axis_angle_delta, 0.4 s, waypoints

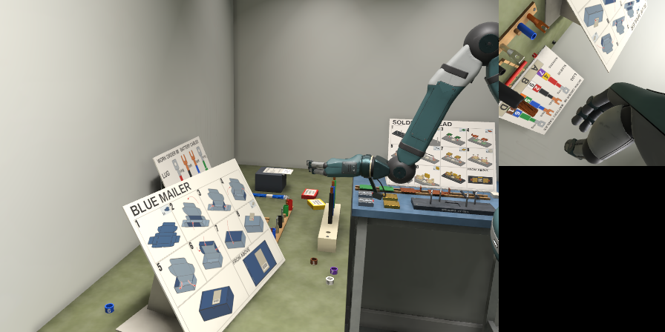R 618 -19 1036, 81 -58 -8, 58 81 10, 22, tips 15 29 124, 24 65 126, 6 65 126. Base. Camera 303 1157 1339, 40 -88 -25, -91 -41 0

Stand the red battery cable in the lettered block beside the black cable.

position: 9.1 0.1 -4.4; rotation: 0.82 0.56 -0.15 29.1; gripper: 2.2; thumb: 0.0 0.0 0.0; index: 0.0 0.1 0.0; middle: 0.0 0.1 0.0
